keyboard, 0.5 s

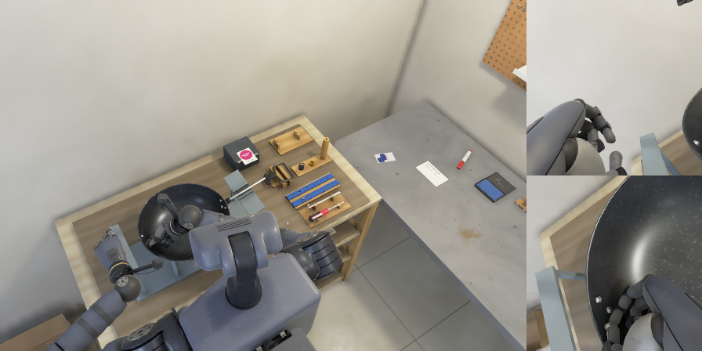R -365 1303 727, -73 46 -50, -6 69 72, 0, tips 18 36 106, 20 50 108, 6 44 68, -10 42 60, -22 40 55. L -447 1224 684, -34 77 54, 40 64 -65, 4, tips 18 -33 106, 18 -61 107, 7 -43 74, -10 -40 66, -21 -39 60. Base. Camera 1478, 1 78 62, 100 -2 0

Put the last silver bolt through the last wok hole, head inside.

R> a2 f1 s1
